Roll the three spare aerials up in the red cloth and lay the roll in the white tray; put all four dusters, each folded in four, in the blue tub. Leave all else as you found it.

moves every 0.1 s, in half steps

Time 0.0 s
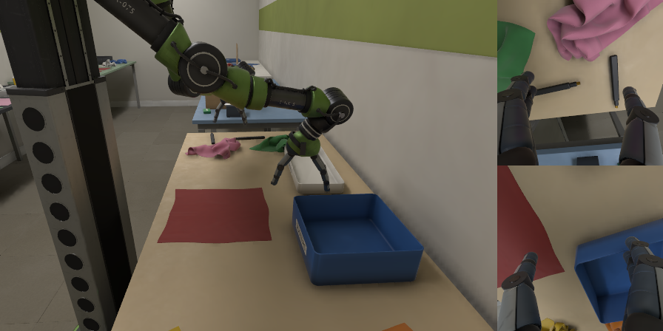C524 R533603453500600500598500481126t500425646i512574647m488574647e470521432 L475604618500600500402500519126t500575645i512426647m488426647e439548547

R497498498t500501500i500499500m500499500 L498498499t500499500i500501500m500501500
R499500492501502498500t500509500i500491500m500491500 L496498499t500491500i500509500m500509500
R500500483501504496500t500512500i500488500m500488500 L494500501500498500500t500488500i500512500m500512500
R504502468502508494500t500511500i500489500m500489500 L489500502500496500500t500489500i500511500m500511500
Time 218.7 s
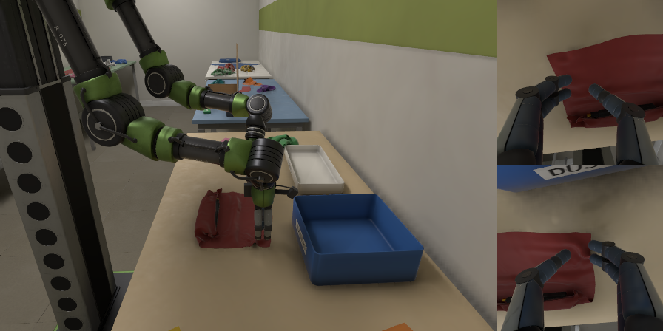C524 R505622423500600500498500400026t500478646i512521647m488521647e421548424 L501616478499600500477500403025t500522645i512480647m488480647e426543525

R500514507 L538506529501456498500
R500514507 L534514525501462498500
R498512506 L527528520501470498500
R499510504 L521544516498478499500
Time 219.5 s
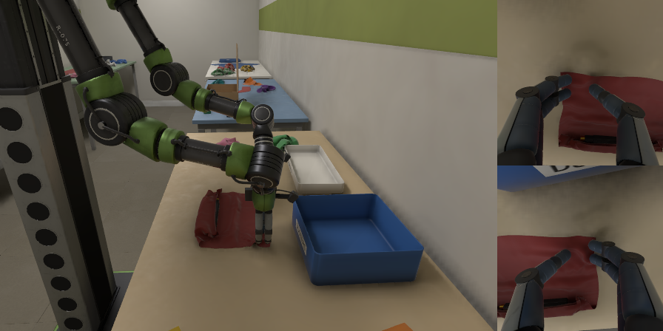C524 R505626424500600500498500400026t500478646i512521647m488521647e423547424 L509626483500600500504500400025t500522645i512480647m488480647e430541526

hold
hold
hold
R498504503 L497504500
R499508504 L497510500
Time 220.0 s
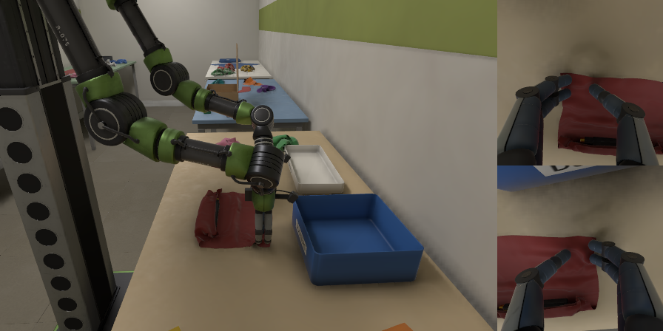C524 R505626425500600500498500400026t500478646i512521647m488521647e423547424 L509626483500600500504500400025t500522645i512480647m488480647e430541526

R499508504
hold
hold
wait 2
R499500502 L499502502
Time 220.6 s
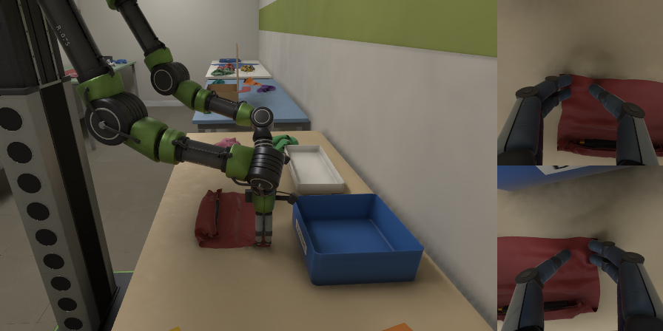C524 R505627425500600500498500400026t500478646i512521647m488521647e423547424 L509627483500600500504500400025t500522645i512480647m488480647e431541526

R499504502 L499504502
R499504502 L499504502
R499506502 L499504502
L497506500
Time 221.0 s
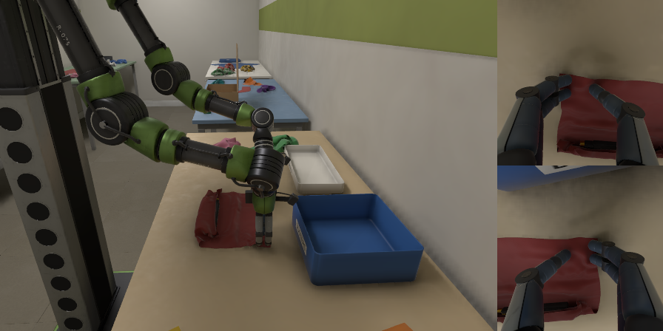C524 R505628425500600500498500400026t500478646i512520647m488521647e423547424 L509628483500600500504500400025t500522645i512480647m488480647e431541526

R497506500 Li500499500
Ri500501500
hold
Lm500499500
hold
Ri500501500
Lt500501501
R498504503t500505500i500496500m500495500 Lt500496500i500504500m500504500
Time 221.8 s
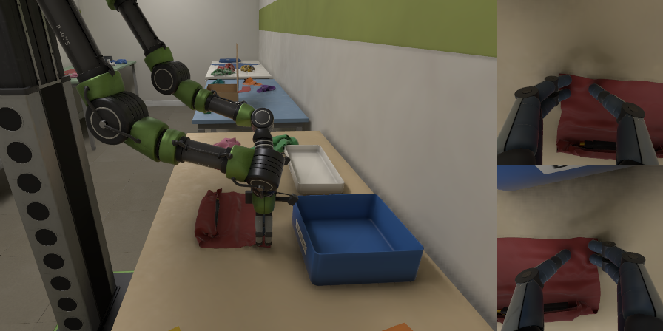C524 R505628425500600500498500400026t500478645i512521646m488521646e424547424 L509628483500600500504500400025t500521645i512479646m488479646e431540526

R496504505 L497504498
R498504506t500505500i500496500 L498504496t500496500i500504500m500504500
R497504508t500505500i500496500m500496500 L496504495t500496500i500504500m500504500
R497504508t500505500i500496500m500496500 L496504495i500504500m500504500
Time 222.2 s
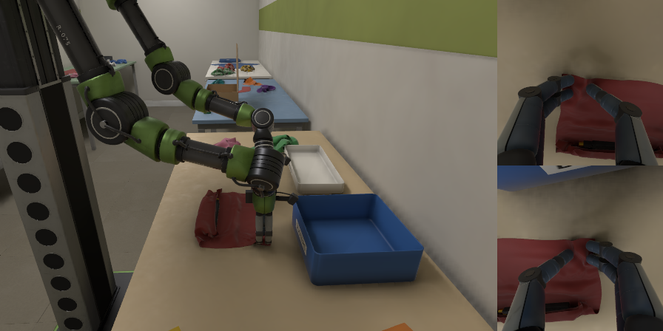C524 R505628426500600500498500400017t500482645i512516646m488516646e424547424 L509628482500600500504500400017t500517645i512483646m488483646e432540525

R497504508t500505500i500496500m500496500 L496504495t500496500i500504500m500504500
R497504508t500505500i500496500m500496500 L498504493t500496501i500504501m500504501
R497504508t500505500i500496500m500496500 L498504493i500504501m500504501
R497504508t500505500i500496500m500496500 L496504495t500496500i500504500m500504500
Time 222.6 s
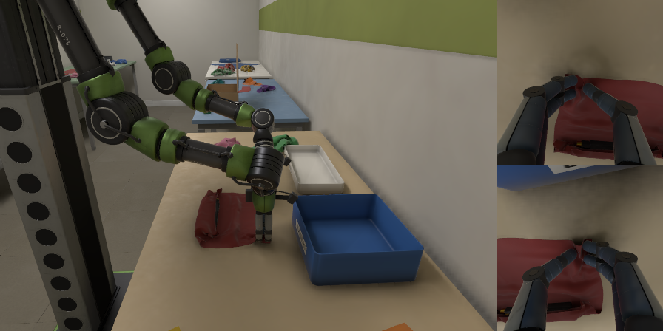C524 R505628427500600500498500400008t500487646i512512646m488512646e424547424 L509628481500600500504500400008t500512645i512488647m488488647e432540525

Rt500505500i500496500m500496500 Lt500495500i500505500m500505500
Rt500505500i500496500m500496500 Li500505500m500505500
Rt500505500i500496500m500496500 Lt500496500i500505500m500505500
Rt500506499i500496500m500496500 Lt500496500i500505500m500505500
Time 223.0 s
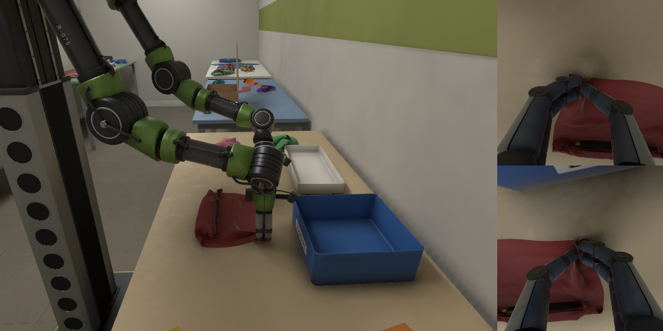C524 R505628428500600500498500400000t500491646i512508646m488508646e423547424 L509628480500600500504500400000t500508645i512494647m488493647e432540524

Rt500506499i500495500m500495500 Lt500495500i500505500m500505500
Rt500502499i500495500m500495500 Lt500501500i500505500m500505500
Ri500494500m500495500 Lt500494497i500505498m500505498
Rt500507497i500495498m500496498 Lt500483491i500514493m500513493
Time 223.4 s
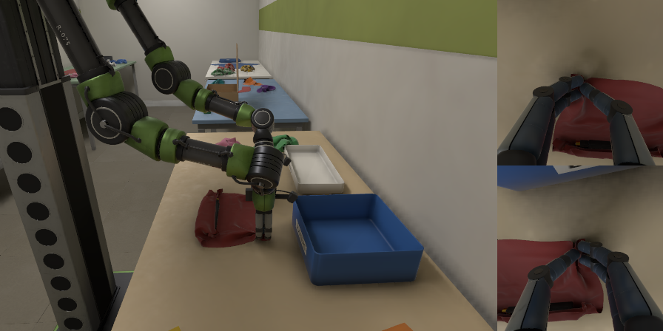C524 R505628428500600500498500400000t500491646i512505647m488504647e423547424 L509628480501600500504500400000t500509646i512497647m488497647e432540525

Rt500518491i500488494m500488494 Lt500473484i500520488m500520488
Rt500528484i500481489m500481489 Lt500471482i500522487m500521487
Rt500530481i500479487m500479487 Lm500521488
R496504499m500479488
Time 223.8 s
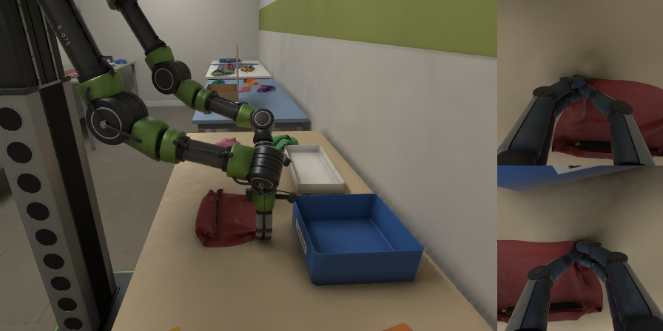C524 R506628428500600500498500400000t500492645i512503646m488503646e423547424 L509628480500600500504500400000t500507645i512498646m488498646e432540524

Rt500529482 Lt500472483
R496502499500500500500i500480488 L496502505
R493496500500500497500 L495496504501500498500
R493486500501500496500 L492486504501500496500
R490474500500500493500 L488472503500500493500
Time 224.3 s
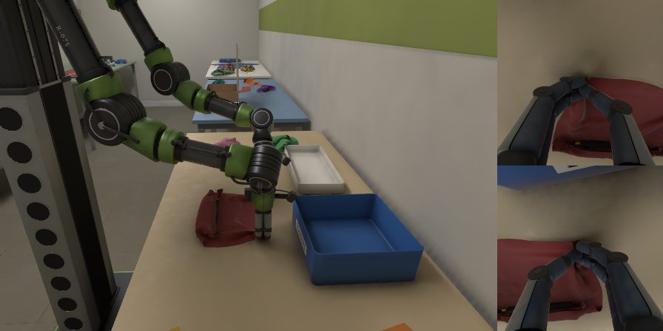C524 R505627427502600500498500400000t500493645i512503646m488503646e422548425 L509627480501600500504500400000t500507645i512498646m488498646e431541525

R486462502498498489500 L485460504500500490500
R479454502496498485500 L478450503500502483500
R472450501493496480500 L469446502501502478500
R467454500488494479500 L459448502504504475500
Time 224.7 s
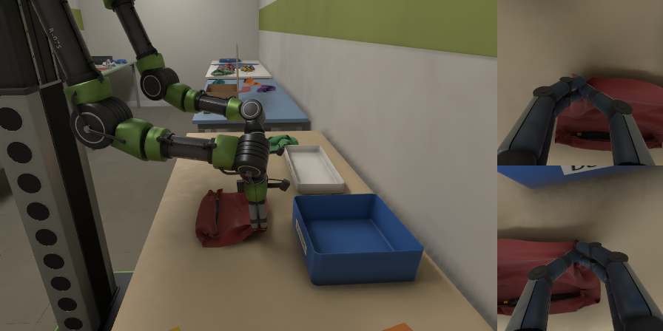C524 R502620428511599498500498400000t500493645i512503646m488503646e413550426 L505619481511599501504500400000t500507645i512498646m488498646e421546528

R464460501486492479500 L453450499505504474500
R463464500484492478500 L450454500503506472500
R462468501484490478500 L448456499504506471500
R460470500483490480500 L446458499504506471500
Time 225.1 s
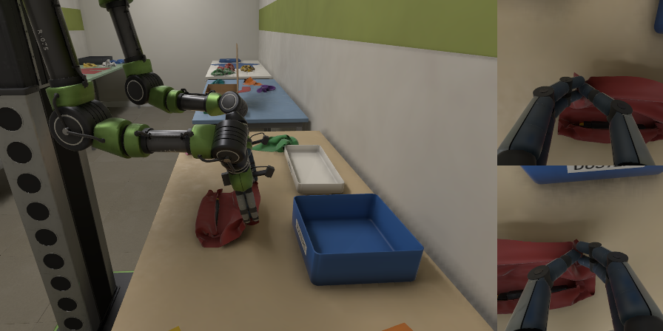C524 R497614427523597490504489401000t500493645i512503646m488503646e401552429 L498612480527596502501502400000t500507645i512498646m488498646e406550532

R457472500481490478500 L441464498506508472500
R453476499481492478500 L436470499508508473500
R447480500482492477500 L431478498510508473500
R444484498484492478500 L428482499510508473500
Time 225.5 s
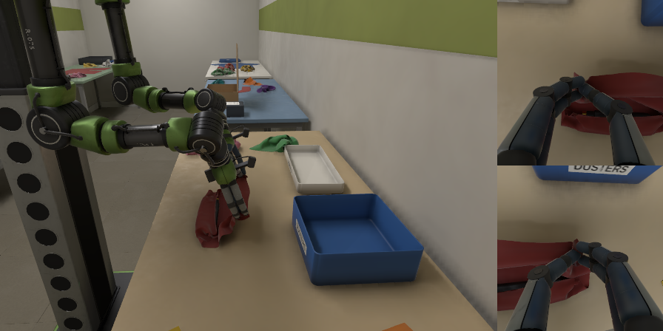C524 R489610427536592482507479403000t500493645i512503646m488503646e387552431 L488607480542591505497507400000t500507645i512498646m488497646e392552538

R441486498484490478500 L426486499510508473500
R441488498484490478500 L426490499512508474500
R440490500482490477500 L424494498514508475500
R438496499481490478500 L424504498515508476500
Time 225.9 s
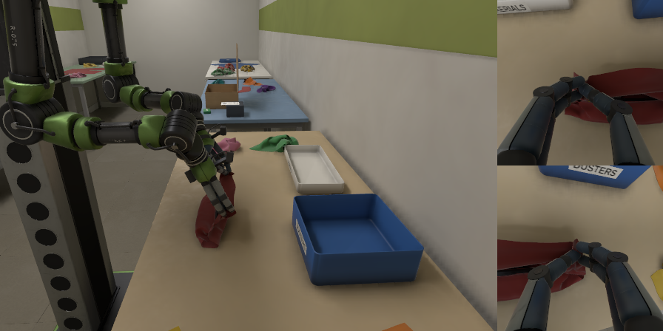C524 R480608427548585477509469405000t500493645i512503646m488503646e371550432 L476605479555583509494515401000t500507645i512498646m488498646e381552545

R435504496480488480500 L421514498517508478500
R434514495480488483500 L418524499520510480500
R432520497479486484500 L420530497522510481500
R430528497479488484500 L420538497520508483500i500519489
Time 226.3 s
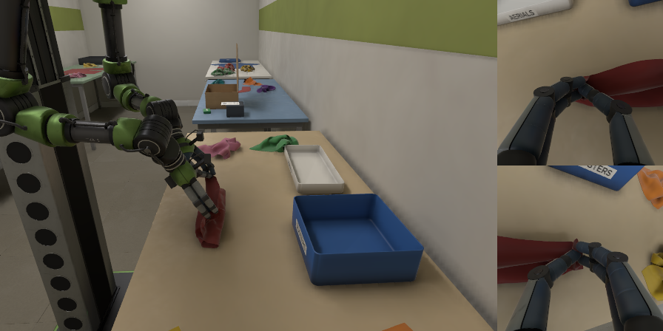C524 R470610426558577472512458410000t500493645i512503646m488503646e357545433 L463608479565575514491526404000t500506645i512499646m488498646e376551554

R430532497481488486500 L424544498519508484500
R435536496486492489500 L433548499517506490500
R444538495 L442548501514506495500
R455538496 L453546499511504498500
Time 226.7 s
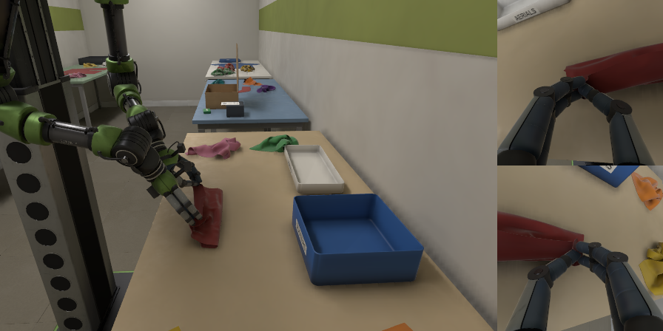C524 R459615426564571469514450414000t500493645i512503646m488503646e346540432 L453615478570569518490535407000t500506645i512499646m488498646e378550559

R465536496 L462540501508502499500
R472530497 L472532501507502500500
R480522497 L478526503
R487514498 L486516502504500501500
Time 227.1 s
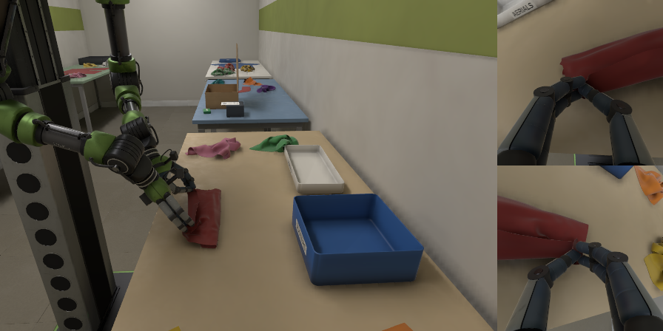C524 R455620426564571469514450414000t500493645i512503646m488503646e343538433 L448619478571568519488538408000t500506645i512499646m488498646e380550560

R494508498500500500500
L498506503
hold
L499504504
hold
R498506499 L496506502
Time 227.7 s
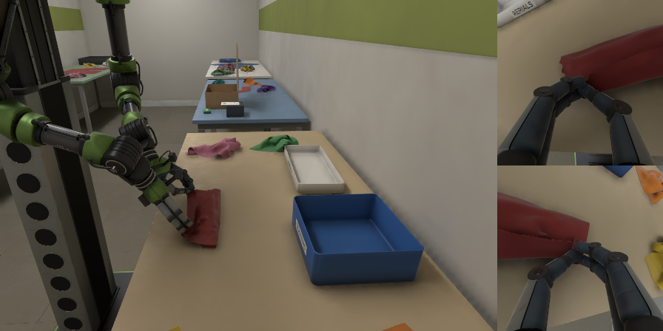C524 R454620426564571469514450414000t500493645i512503646m488503646e342538433 L448620478571568520489538408000t500506645i512499646m488498646e380550560

R494510501 L492512501
R492516501 L487518498
R489518502 L485520496
R490516503 L487518498
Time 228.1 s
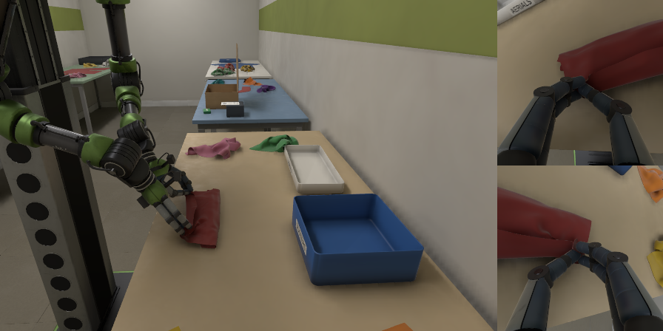C524 R453622426564571469514450414000t500493645i512503646m488503646e342538433 L446622477571568520489538408000t500506645i512499646m488498646e381550559

R494512501
R497506500
hold
hold
hold
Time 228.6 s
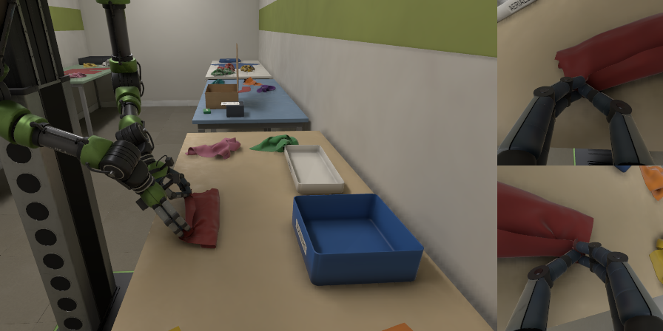C524 R452623426564571469514450414000t500493645i512503646m488503646e342537433 L445623477570568520489539408000t500506645i512499646m488497646e381550559

Rt500525485i500483490m500483490 Lt500477486i500516490m500518490
Rt500511493i500496496m500496496 Lt500491494i500503496m500504496
Rt500494499i500511500m500511500 Lt500508500i500488500m500489500
Rt500487501i500516501m500516501 Lt500515501i500484501m500484500
Rt500485502i500517502m500517502 Lt500517502i500481502m500483501
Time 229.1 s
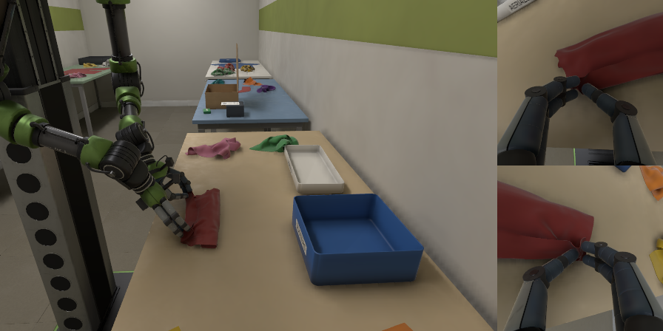C524 R452623426564571469514450414011t500486645i512513646m488513646e342538433 L445624477570568520489539409010t500514645i512488646m488487646e381550559

Rt500490501i500510501m500510501 Lt500511501i500489501m500489501
Rt500497500i500503500m500503500 Lt500503501m500496501
Lt500499500
Li500501500m500501500
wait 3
L500500500
R502500501 L501502498
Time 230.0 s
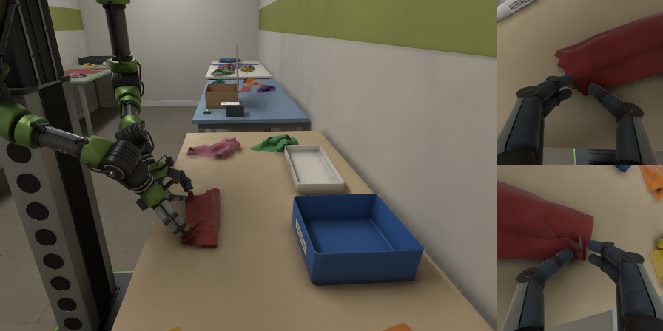C524 R452623426564571469514450414022t500480645i512519646m488519647e342538433 L445624477570568520489539409022t500520645i512481646m488481647e381550559

hold
hold
hold
hold
R500496500499500502500t500498500i500502500m500502500 L499490502498500503500t500505500i500495500m500496500
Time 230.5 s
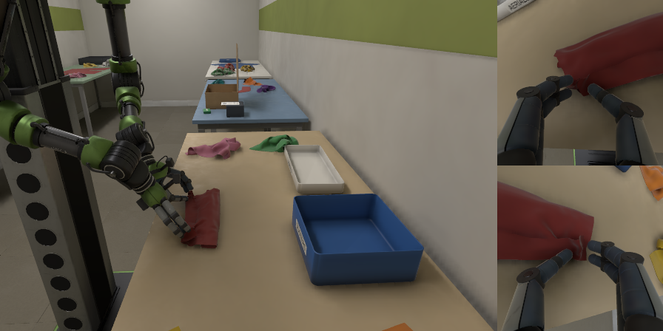C524 R452623426564571469514450414022t500480645i512519646m488519647e342538432 L445624477570568520489539409022t500520645i512481646m488481647e381550559

R501490498498500503500 L498480503497500508500t500513500i500487500m500487500
R501482498498502506500 L496466505498502513500t500521500i500479500m500479500
R501476498498502509500 L500458503498504516500t500522500i500477500m500477500
R505468496499504512500 L505460496500510520500
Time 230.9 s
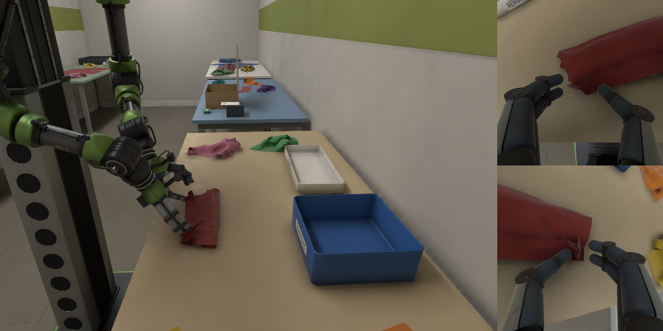C524 R453621426561572468515450415026t500478645i512521646m488521647e342538432 L445620478566573519486537408058t500539646i512464647m488463647e380550560

R513464492499504514500 L512468491503516522500i500491500
R527462488502504517500 L518474486505522524500
R536464482504504518500 L524478481506526525500m500499500
R544466478506504519500 L527478478506528525500
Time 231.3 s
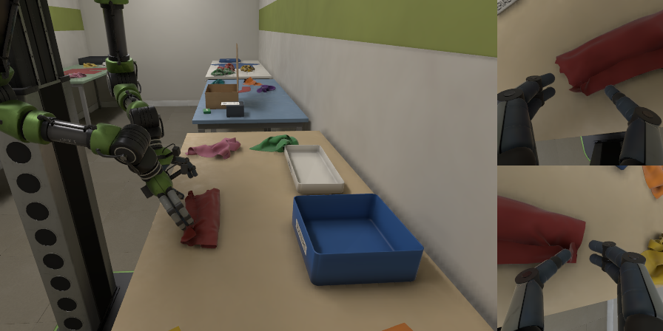C524 R456616424554577468517452414026t500478645i512521646m488521647e346540433 L447615476558580514471536411075t500546646i512455647m488455647e378550557

R547468478507504518500 L527478478506530525500
R550470477507504518500 L526478479506530525500
R548470476508506516500 L524478478508530526500
R548474476508506516500 L524478478508530526500
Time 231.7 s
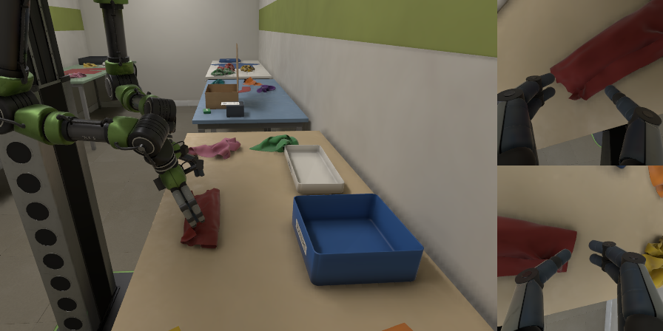C524 R463611421545584469520457412026t500478645i512521646m488521647e357545435 L451612472548587509452534419075t500546646i512455647m488455647e380552550

R547478478509508514500 L526480479508530526500
R544486478510508513500 L526484479506530525500
R541490478512510514500 L526486479506530525500
R540494480513510512500 L523494480506532522500
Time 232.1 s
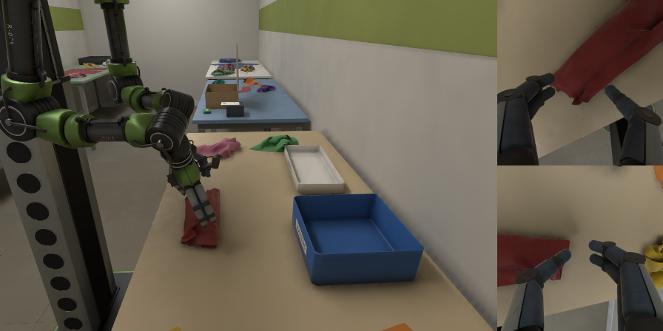C524 R471608417537589473519464409026t500478645i512521646m488521647e369549435 L455609468536593505434529430075t500546646i512455647m488455647e387553540

R539494482513512512500 L522500481506534519500
R537496480512512511500 L522506481504534518500
R536496482512512511500 L522508481505534516500
R537496480513512510500 L520508480504536515500
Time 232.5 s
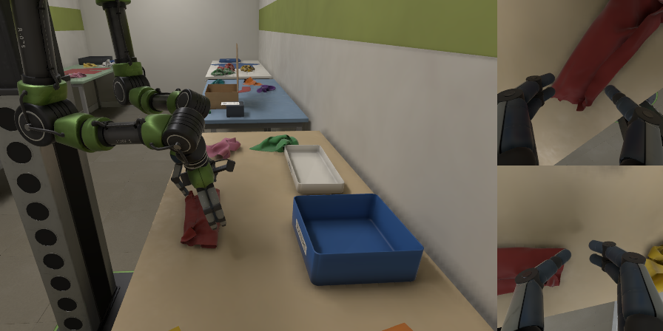C524 R477608414529593477515472405026t500478645i512521646m488521647e380552433 L459610465526596502419523445075t500546646i512455647m488455647e396552533

R538496483514512511500 L520508480504536515500
R537496480514512511500 L519508482502536517500
R537496480513512512500 L519508482504534518500
R537496480512512511500 L520508480504534518500
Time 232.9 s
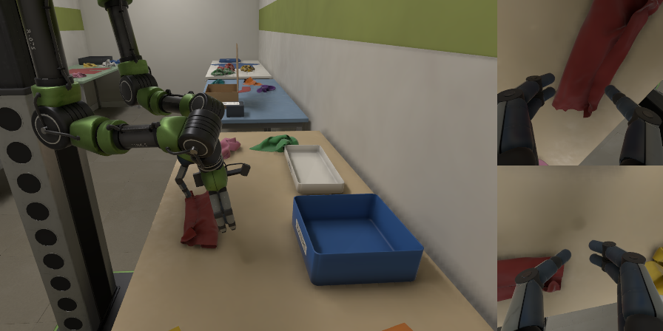C524 R484608411522596483510480402026t500478645i512521646m488521647e391553430 L462612462517599499408516464075t500546646i512455647m488455647e404550526

R536496482512510511500 L522508481505534516500
R536496482513510510500 L522508481504536515500
R536496482513512510500 L520508483504536515500
R535496484513510510500 L518508483504532515500
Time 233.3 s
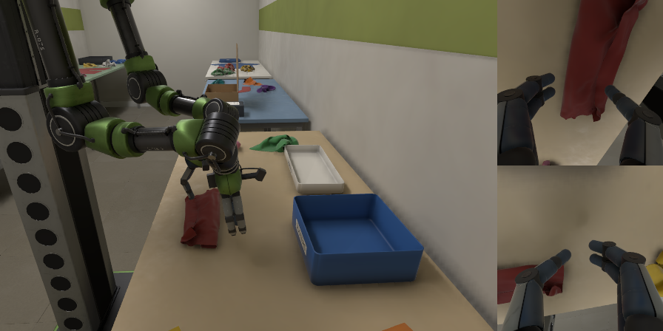C524 R490607408515598489505488401026t500478645i512521646m488521647e401552427 L466613458508600499402507483075t500546646i512455647m488455647e414546518

R531496486510510510500 L516510485502528514500
R526496489508508509500 L511520488502522511500
R520496490508508506500 L508530493502516507500
R515496494 L502534497
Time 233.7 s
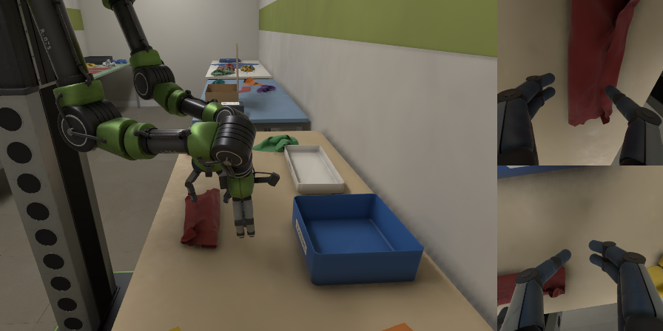C524 R494607405509599494500494400026t500478645i512521646m488521647e409551423 L468617456501600500400501497075t500546646i512455647m488455647e421541511

R511496496503504502500 L500530500
R504498498 L497520500500502500500
hold
R500498500
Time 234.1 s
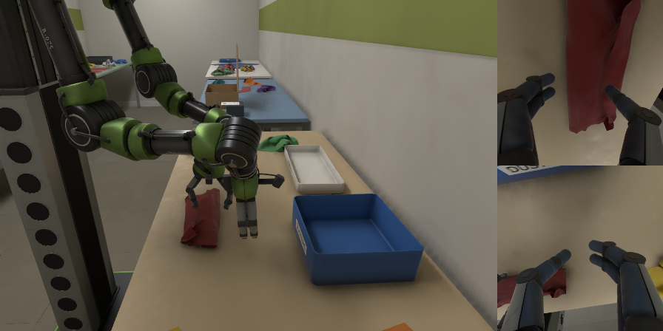C524 R496607405508600495498495400026t500478645i512521646m488521647e411550422 L468621456500600501400500499075t500546646i512455647m488455647e423540510

hold
hold
L499498502
hold
R498496503
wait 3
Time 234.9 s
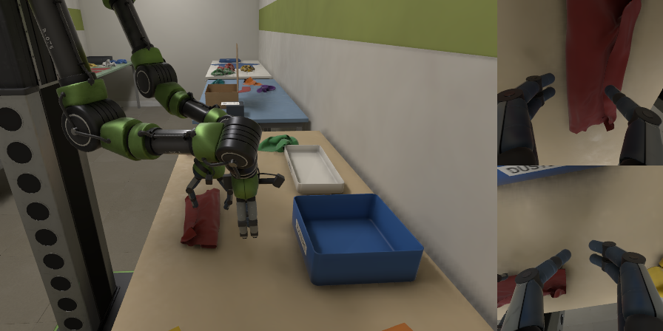C524 R496607405508600495498495400026t500478645i512521646m488521647e411550422 L468621456500600501400500499075t500546646i512455647m488455647e423540510

L500504503
L502514504
L503524502
L503532502
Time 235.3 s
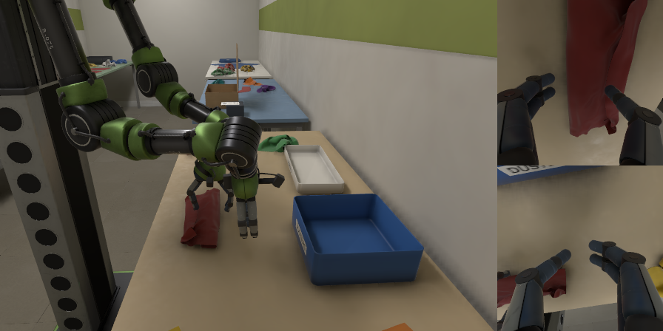C524 R496607405508600495498495400026t500478645i512521646m488521647e411550422 L469624456500600501400500499075t500546646i512455647m488455647e424539509

L502530501
L499526502
hold
hold
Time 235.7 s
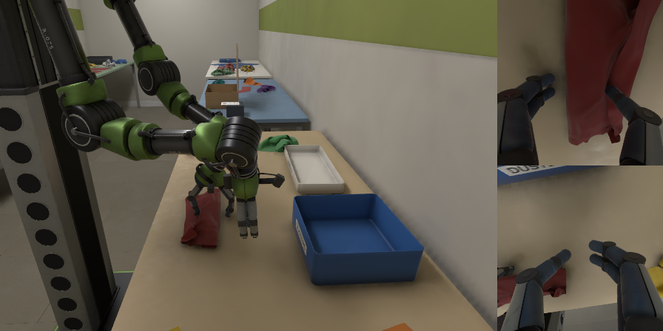C524 R496607405508600495498495400026t500478645i512521646m488521647e411550422 L469628456500600501400500499075t500547645i512455647m488455647e426538507

hold
hold
L494500501t500496500i500504500m500504500
L492500501t500495500i500505500m500505500
L490500503t500495500i500505500
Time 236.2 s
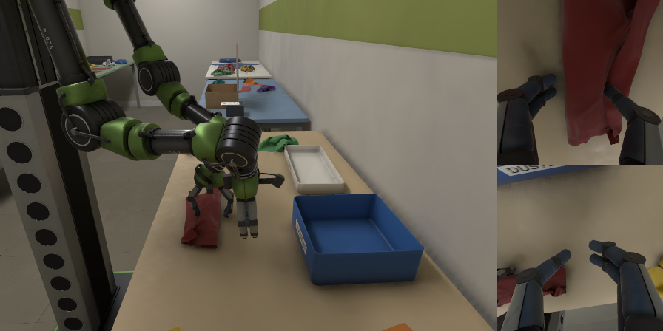C524 R496607405508600495498495400026t500478645i512521646m488521647e411550422 L469628456500600501400500499069t500544645i512458647m488458647e426538507

L490498503t500495500i500505500m500505500
L490498503t500495500i500505500m500505500
L490498500t500495500i500505500m500505500
L490500500t500495500i500505500m500505500
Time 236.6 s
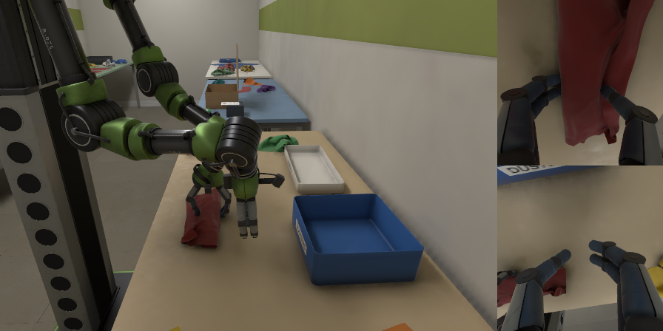C524 R496607405508600495498495400026t500478645i512521646m488521647e411550422 L467628455500600500400500499059t500539645i512463647m488463647e425539508

L490500500t500495500i500505500m500505500
Lt500495500i500505500m500505500
Lt500495500i500505500m500505500
Lt500495500i500505500m500505500
Lt500499500
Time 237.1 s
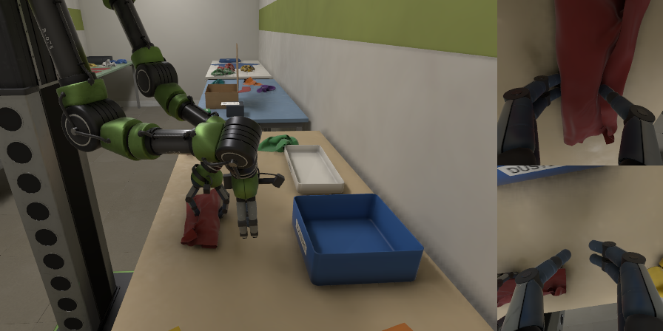C524 R496607405508600495498495400026t500478645i512521646m488521647e411550422 L467628455500600501400500499054t500536646i512465647m488465647e424539508

L498500503m500506500
Li500506500
Lt500499500
Lt500500499i500506499m500507499
